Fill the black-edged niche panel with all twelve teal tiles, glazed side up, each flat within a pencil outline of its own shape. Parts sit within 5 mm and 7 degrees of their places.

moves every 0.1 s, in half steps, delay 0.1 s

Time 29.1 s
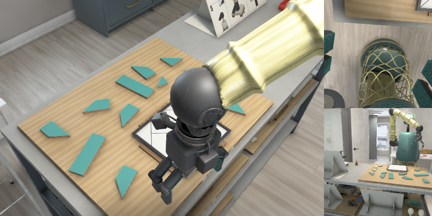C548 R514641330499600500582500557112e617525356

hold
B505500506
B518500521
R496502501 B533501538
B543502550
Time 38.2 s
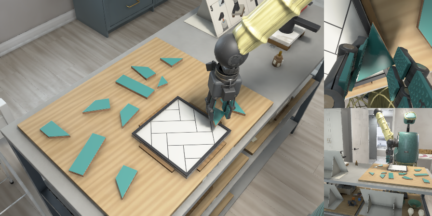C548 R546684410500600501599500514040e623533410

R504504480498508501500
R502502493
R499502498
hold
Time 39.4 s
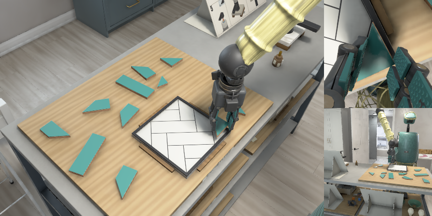C548 R548685404500600500600500506040e619531407

R499502498
R500506497
R500508497500502500500
R497508497
R497508497500502500500
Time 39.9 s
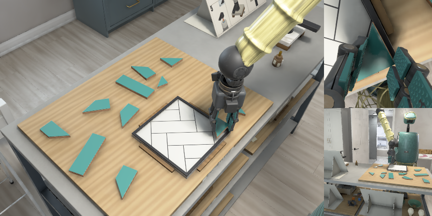C548 R548686404500600500600500506040e618531406

R499508498
R500508497
R500510497
R500510500
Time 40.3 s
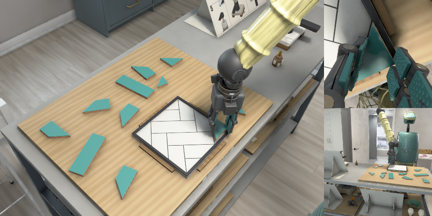C548 R547688404500600500600500505040e615531406

R500510500
R500508500
R500506500
R500504500
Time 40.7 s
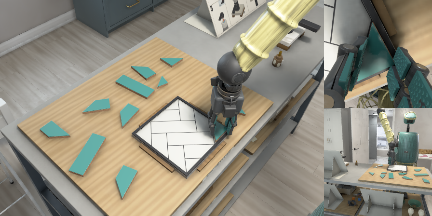C548 R547691404500600500600500505040e613532406

hold
hold
R500500500500500500512
hold
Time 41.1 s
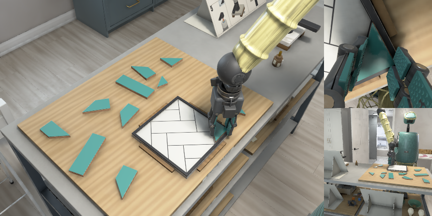C548 R547691404500600500600500505040e612532406

hold
hold
hold
hold
R499490498502500499504
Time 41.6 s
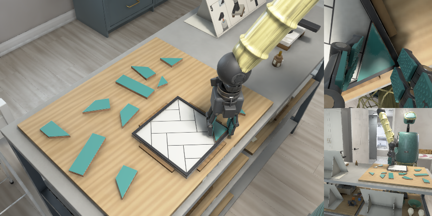C548 R547691404500600500600500505052e612532407

R500480500
R500470513500498500500e542500512
R503468531498494501500
R507476563500488500500
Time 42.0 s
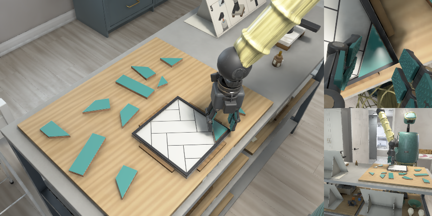C548 R547686406500600500600500506056e617531407

R507484589500482500500e563532552
R509492606500478500500e568544563
R511500617500478500500e560550564
R511510620500478500500e548554562
